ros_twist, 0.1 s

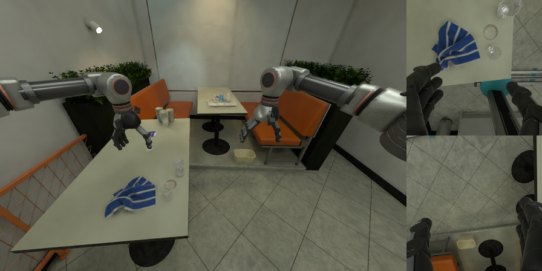R 649 -167 363, 0 0 -100, 0 100 0, 126, tips 0 -75 145, 23 74 147, 0 74 147, -23 74 147. L 555 348 347, 0 -1 -100, 0 -100 1, 97, tips 0 59 146, 23 -56 147, 0 -56 147, -23 -56 147. Base. Camera 139 11 677, 84 11 -53, 13 -99 0

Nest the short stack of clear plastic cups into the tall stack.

right_twist: {linear: {x: 0.000, y: 0.000, z: 0.000}, angular: {x: 0.00, y: 0.00, z: 0.00}}
right_gripper: {position: 0.126}
right_thumb: {thumb_x: 0.000, thumb_y: 0.000, thumb_z: 0.000}
right_index: {index_x: 0.000, index_y: 0.000, index_z: 0.000}
right_middle: {middle_x: 0.000, middle_y: 0.000, middle_z: 0.000}
right_ring: {ring_x: 0.000, ring_y: 0.000, ring_z: 0.000}
left_twist: {linear: {x: 0.008, y: -0.110, z: -0.193}, angular: {x: 0.00, y: 0.00, z: 0.00}}
left_gripper: {position: 0.089}
left_thumb: {thumb_x: 0.000, thumb_y: -0.117, thumb_z: 0.010}
left_index: {index_x: 0.000, index_y: 0.063, index_z: 0.000}
left_middle: {middle_x: 0.000, middle_y: 0.063, middle_z: 0.000}
left_ring: {ring_x: 0.000, ring_y: 0.063, ring_z: 0.000}
cmd_vel: {linear: {x: 0.000, y: 0.000}, angular: {z: 0.00}}
